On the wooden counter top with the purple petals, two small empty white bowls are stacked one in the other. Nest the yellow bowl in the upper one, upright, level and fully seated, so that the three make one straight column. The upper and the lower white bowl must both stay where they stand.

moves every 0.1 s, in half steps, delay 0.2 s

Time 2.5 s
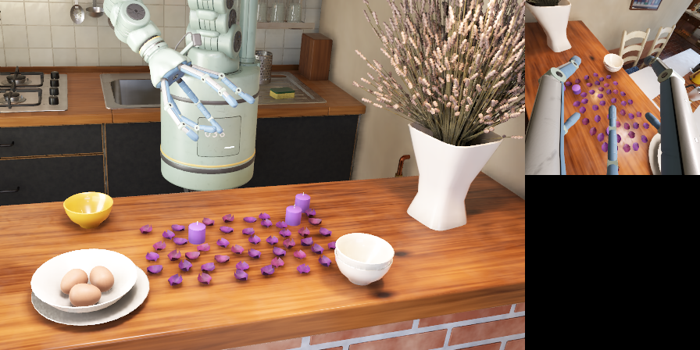C524 R479608543564565459423548457108t500400691i595469692m544560691r496505691l430477691e423519611

R436516496508538500500
R439518499510536499500
R436518499510536501500
R438520498510536501500
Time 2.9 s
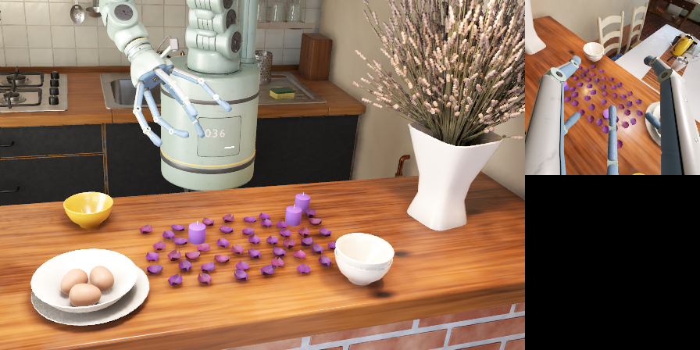C524 R466611542553568449416551480108t500400691i595469692m544560691r496505691l430477691e419519618

R436522499508538500500
R439526502510536499500
R441528503511536500500
R442530502510536501500
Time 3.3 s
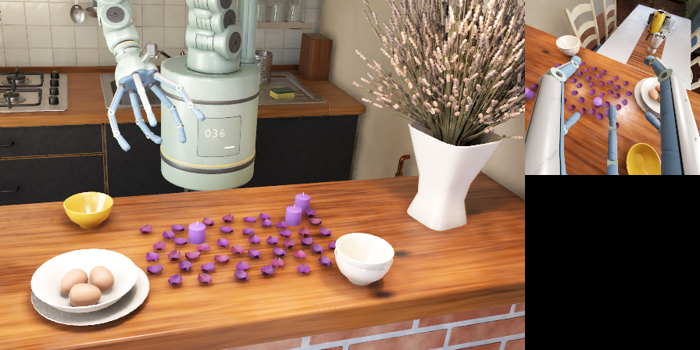C524 R452616541539571441415552506108t500400691i595469692m544560691r496505691l430477691e417521622

R442530502508538500500
R442532502508538500500
R442536502510538501500
R446538503510536501500
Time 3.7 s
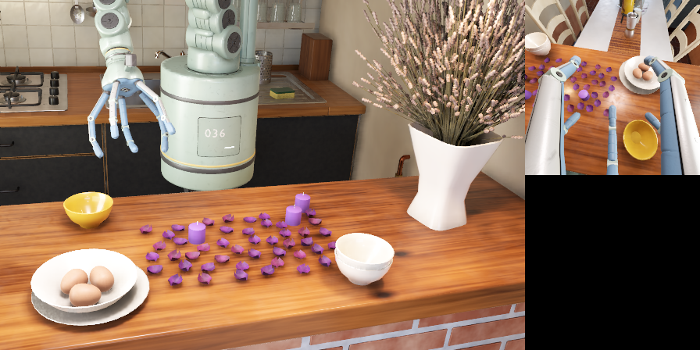C524 R438622542524575438421552532108t500400691i595469692m544560691r496505691l430477691e415524624

R446540506510536501500
R449540506510536499500
R455540506510536499500
R458538506508532500500
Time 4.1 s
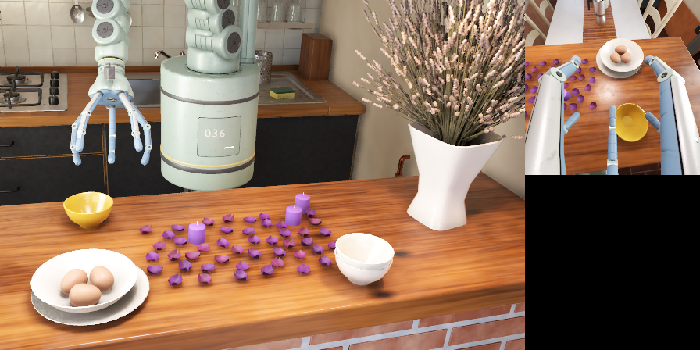C524 R425631543508579439433549555108t500400691i595469692m544560691r496505691l430477691e413529624

R463532506507526501500
R470524504506522503500
R482516502504514501500
R487508502503508500500
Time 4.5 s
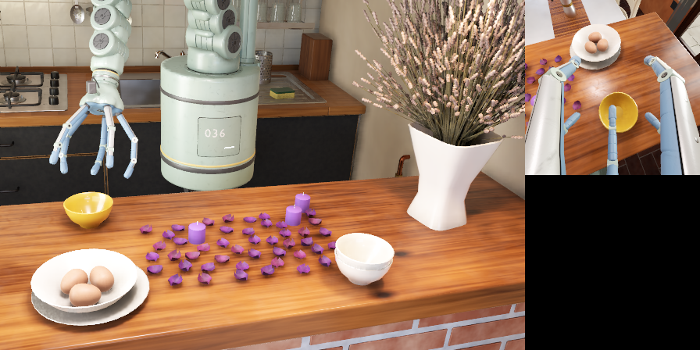C524 R415639545494582443449546572108t500400691i595469692m544560691r496505691l430477691e412534622

hold
hold
hold
hold
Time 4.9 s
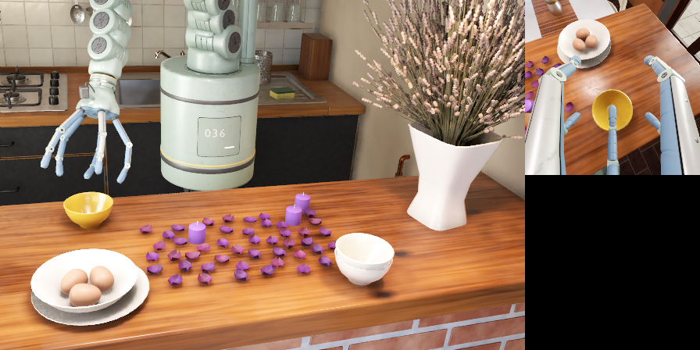C524 R413640545493583445451546575108t500400691i595469692m544560691r496505691l430477691e412534621

R500510492
R500522486
R498542484
R497556489
R499556493499502501500
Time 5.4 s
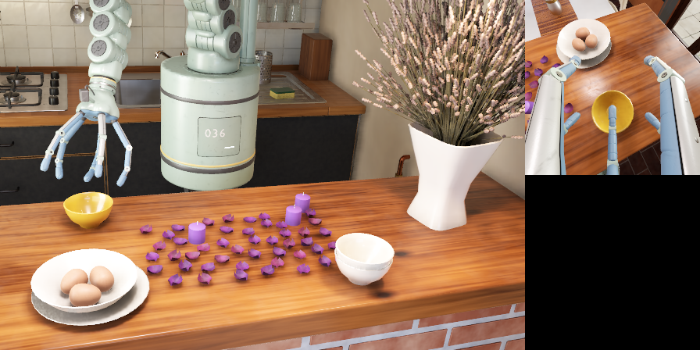C524 R413643543493583445451545575108t500400691i595469692m544560691r496505691l430477691e411539619

R503546497e496548499
R501532501
R501518499
R501508499
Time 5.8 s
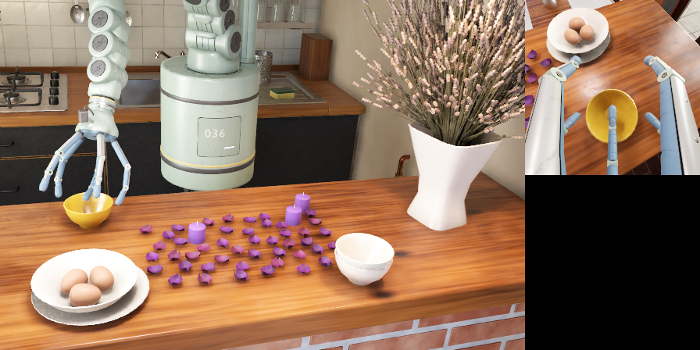C524 R413655542492583444452545575108t500400691i595469692m544560691r496505691l430477691e409550618

hold
hold
hold
Rm492489501l512504501
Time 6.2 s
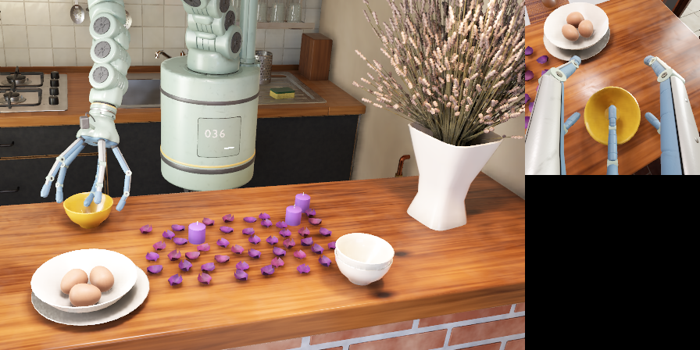C524 R413656542492583444452545575108t500400691i595469692m544560691r496505691l430477691e409551618

hold
Rm492489500l512504500
Rm492490500l512504500
Rm492490500l512504500
Rm492490499l512504499
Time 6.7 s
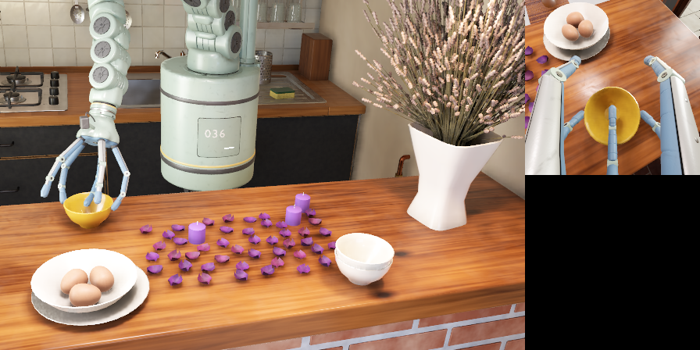C524 R413656542492583444452545575098t500400691i595469692m535548692r496505691l443481692e409551618

hold
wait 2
R500490500
R500480500
R503464500
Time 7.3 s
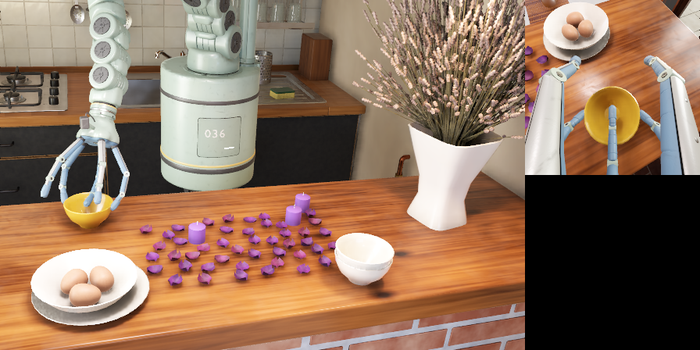C524 R413656542492583444452545575097t500400691i595469692m534547692r496505691l443482692e409550618

R507450499
R514442497
R520442497
R523450494
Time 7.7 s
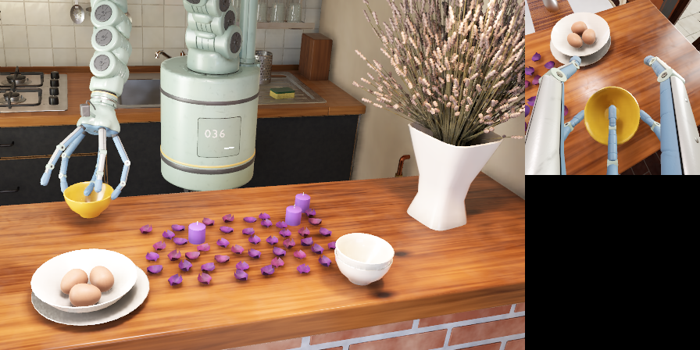C524 R415646542492583444452545575097t500400691i595469692m534547692r496505691l443482692e412540617

R524462493
R523476494
R516486496
R507494499
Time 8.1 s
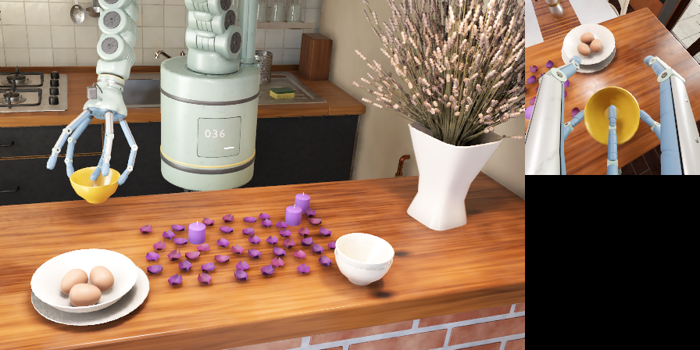C524 R419638540491583444452545575097t500400691i595469692m534547692r496505691l443482692e417531615

R503498500
hold
hold
R510496496500496500500
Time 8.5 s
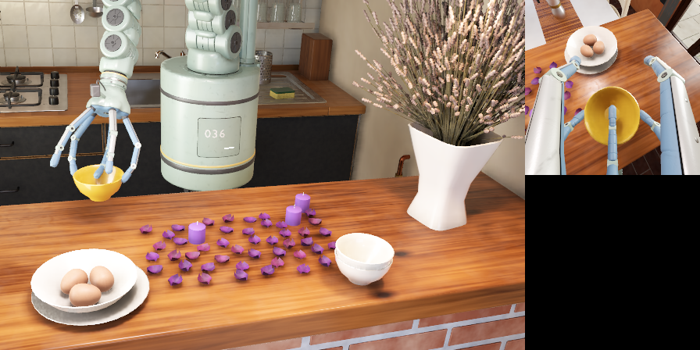C524 R420637540492583444452545575097t500400691i595469692m534547692r496505691l443482692e418530615

R521494490500492500500
R537490483500490500500
R551488477500486500500
R566484470500482500500
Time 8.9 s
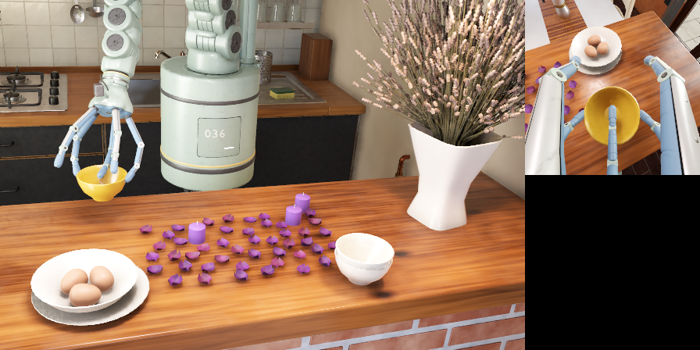C524 R425636538494583444448545572097t500400691i595469692m534547692r496505691l443482692e420529612

R580484464499478499500
R590484462499474499500
R594484464499474499500
R596484462499474499500
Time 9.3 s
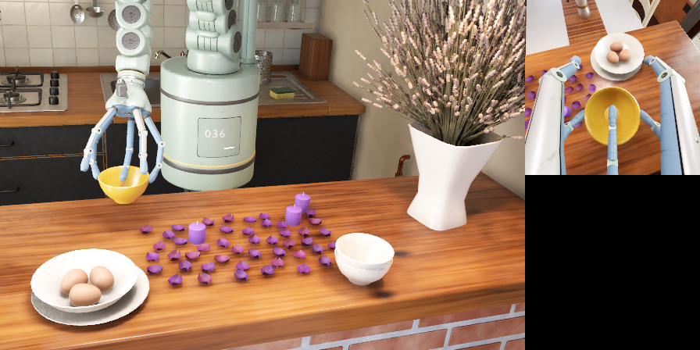C524 R442633530504583444438546563097t500400691i595469692m534547692r496505691l443482692e430525604

R599488465499472499500
R600490469499472499500
R597490469499474499500
R599492471499474499500
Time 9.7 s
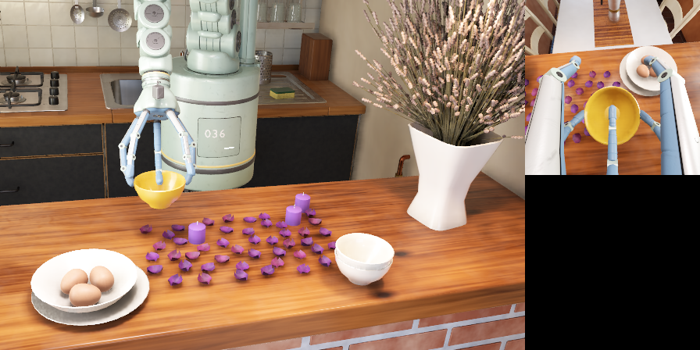C524 R463631523515583446426546550097t500400691i595469692m534547692r496505691l443482692e443522594

R600494472499474499500
R602496477499474499500
R602498479497474497500
R600500481496472499500
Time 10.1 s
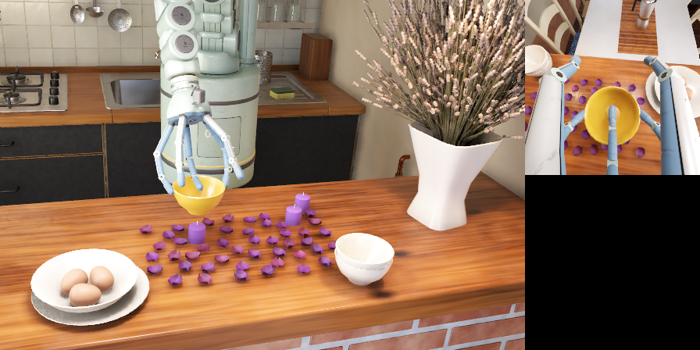C524 R486629516525583450418546535097t500400691i595469692m534547692r496505691l443482692e458521585

R602502482499472499500
R602500482499474499500
R600502484497474497500
R602506491497474497500
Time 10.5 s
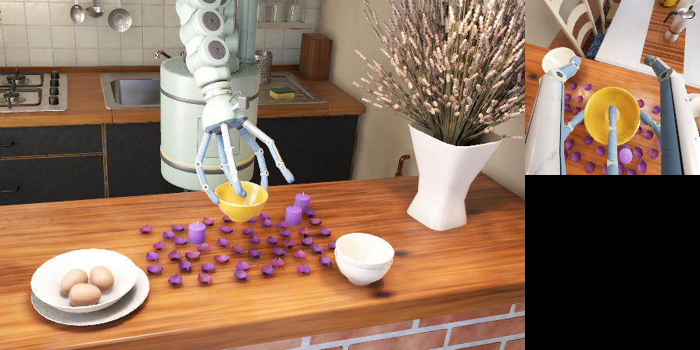C524 R508629512535582455413546518097t500400691i595469692m534547692r496505691l443482692e473523579

R602504488499474499500
R602504491499474499500
R598506492497474497500
R589506495497476497500
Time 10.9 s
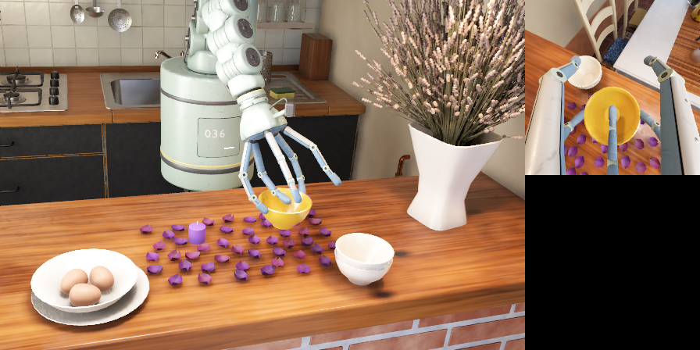C524 R531631510543582462411547500097t500400691i595469692m534547692r496505691l443482692e487527573

R579504497499480499500
R565504497499484499500
R549504498500486497500
R534500497497490497500
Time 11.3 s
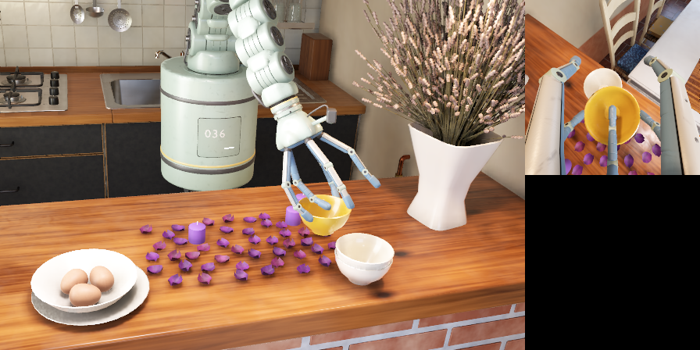C524 R550632510549582469413547486097t500400691i595469692m534547692r496505691l443482692e498532570

R524500498499494499500
hold
R501500499
hold
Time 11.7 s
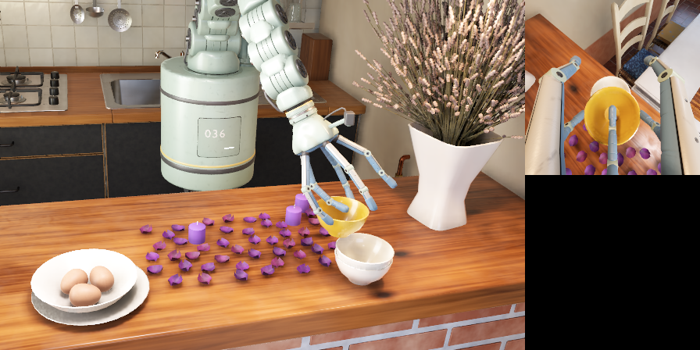C524 R556633510551581472414547481097t500400691i595469692m534547692r496505691l443482692e501534569

hold
hold
R508500494
R521502490
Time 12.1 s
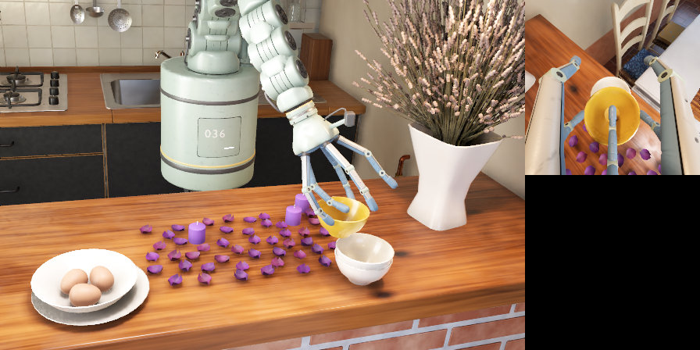C524 R556633509551581472414548481097t500400691i595469692m534547692r496505691l443482692e501534569

R538506481
R549512478
R549528478
R542542483
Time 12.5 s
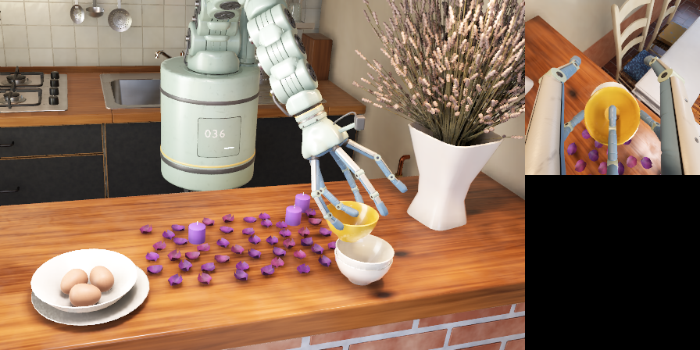C524 R563634506551581472414547481097t500400691i595469692m534547692r496505691l443482692e506539567

R524548490
R508542497
R499534501
R499524501
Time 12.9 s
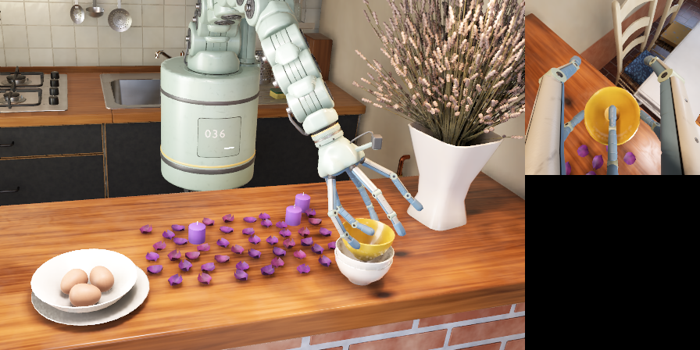C524 R569644503551581472414547481097t500400691i595469692m534547692r496505691l443482692e510549564

R500516500
R500514500
R499508499
hold
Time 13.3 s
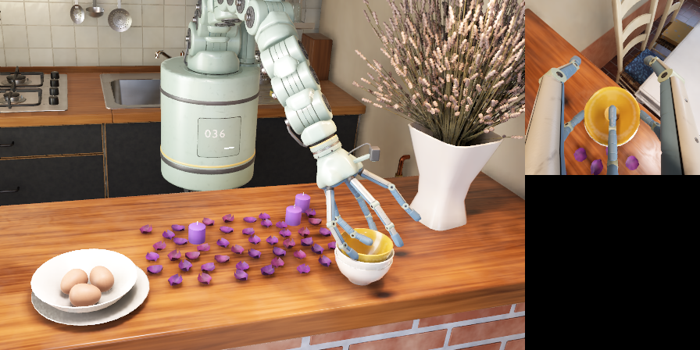C524 R569648503551581472414548481097t500400691i595469692m534547692r496505691l443482692e510552563

hold
Rm506508500l490497500
Rm508511499l488496499
Rm508511499l488496499
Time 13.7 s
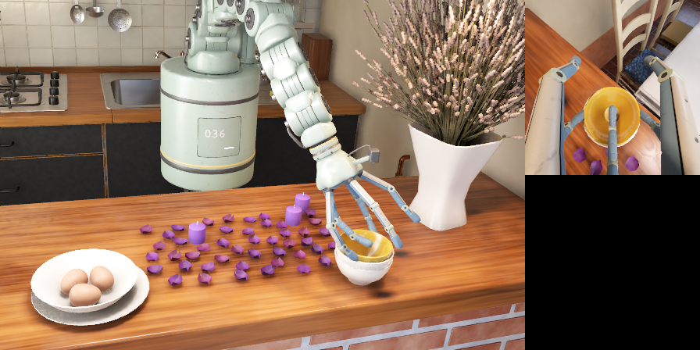C524 R568648503551581472414548481098t500400691i595469692m535548692r496505691l442481692e510552563

Rl493498500
Rm500500501l500500501
Rl503501501
Rm498498500
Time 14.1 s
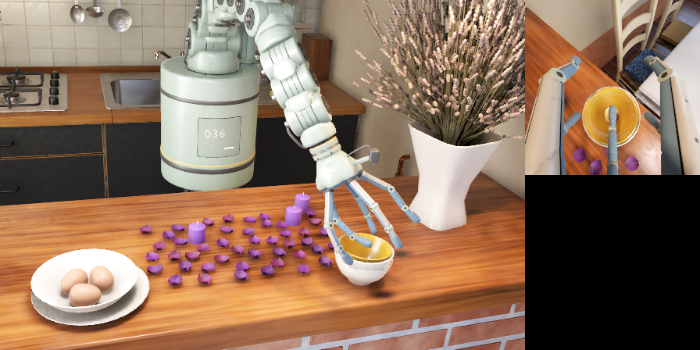C524 R568648503551581472414548481107t500400692i595469692m543559691r496505691l430477691e510552563

Rl502501500
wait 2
R500490500
R500476500
R499456501
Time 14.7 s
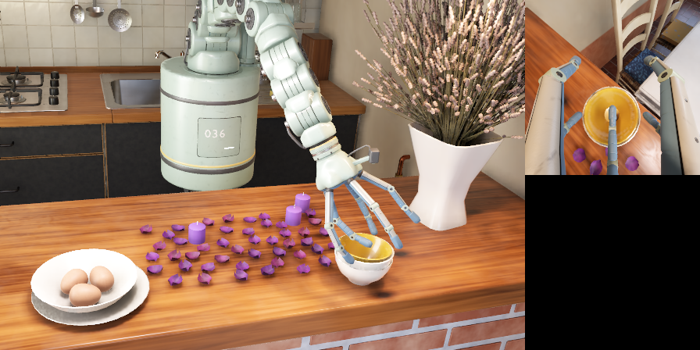C524 R568648503551581472414548481105t500400691i595469692m541556691r496505691l434478692e510552563

R494438503
R487420507
R482410513
R475410514
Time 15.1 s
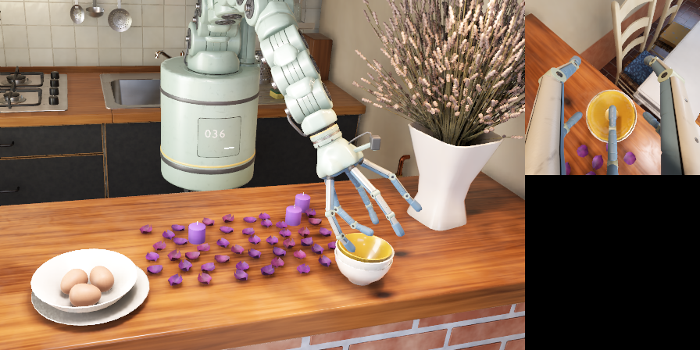C524 R567637503551581471414548481105t500400691i595469692m541556691r496505691l434478692e509542566

R469420517
R468436516
R472452514
R479466510
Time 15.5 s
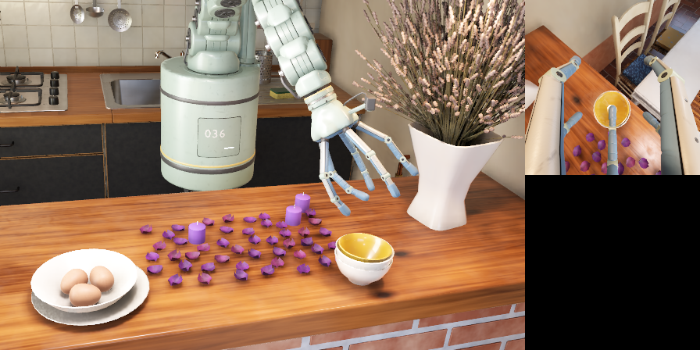C524 R562620507551581471414548481105t500400691i595469692m541556691r496505691l434478692e504527572

R486480509
R492492506
hold
hold
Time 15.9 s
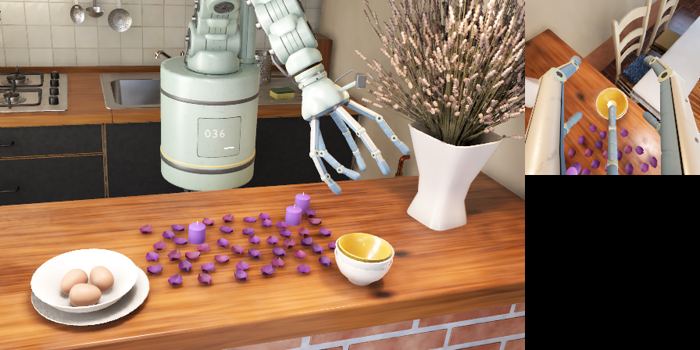C524 R558613509551581471414548481105t500400691i595469692m541556691r496505691l434478692e501522574

hold
Rt500514500i485505500m506508500r463551502l491497499
Rt500515500i488504500m509513500r460556503l485495500
Rt500502499i496501499m511515500r466547500l482494500
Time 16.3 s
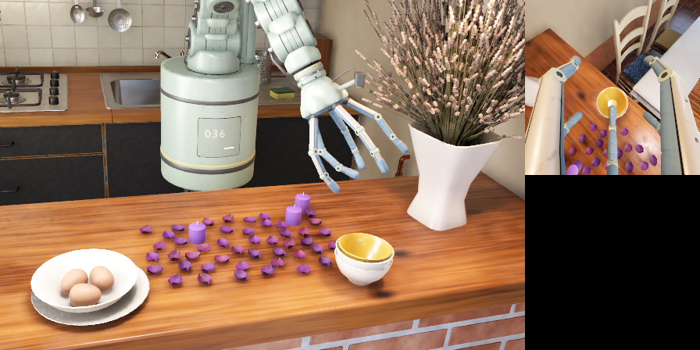C524 R558613509551581472414548481115t500405692i590471692m543559691r486519694l431478692e501522574

Rt500492500i509497500m510513500r477531496l484495500
Rt500489500i512496500m508510500r484522497l487496500
Rm505507500
Rl497499500
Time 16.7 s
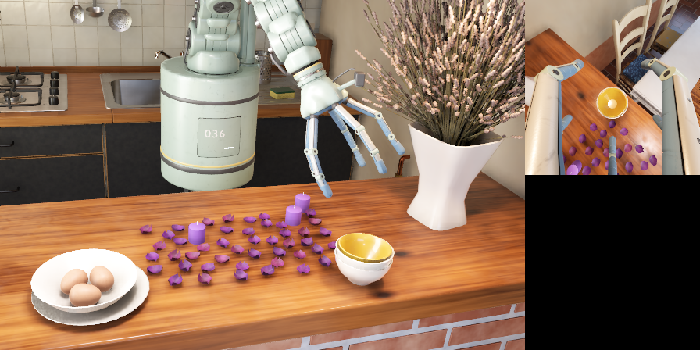C524 R558613509551581472414548481179t500403692i593470692m557578691r444577693l408470692e501522574

Rt500497500
Rt500499500
hold
hold
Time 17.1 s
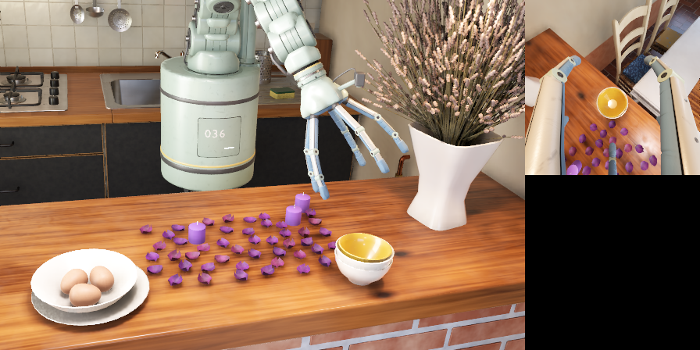C524 R558613509551581472414548481182t500399691i596469692m559581691r441581692l405469692e501522574

hold
hold
hold
hold
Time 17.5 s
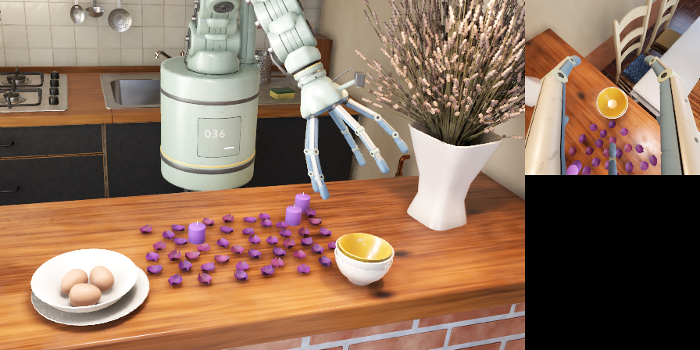C524 R558613509551581472414548481182t500400691i596469692m559581691r441581692l405469692e501522574

hold
hold
hold
hold
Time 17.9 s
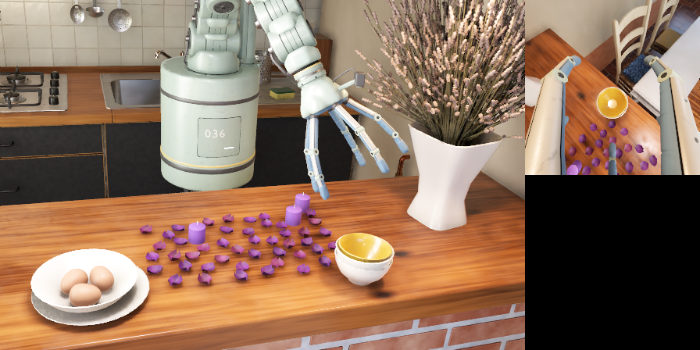C524 R558613509551581472414548481182t500400691i596469692m559581691r441581692l405469692e501522574

done
